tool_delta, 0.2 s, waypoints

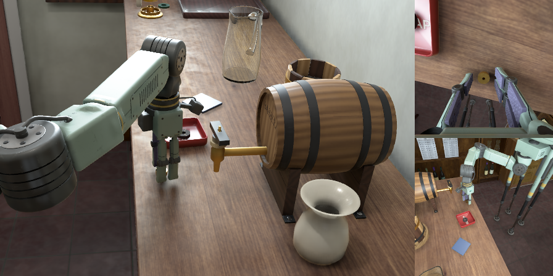R -60 610 875, 0 100 0, 43 0 -90, 45. Camera 637, 3 52 85, 100 -6 0

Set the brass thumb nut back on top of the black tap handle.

R500500505
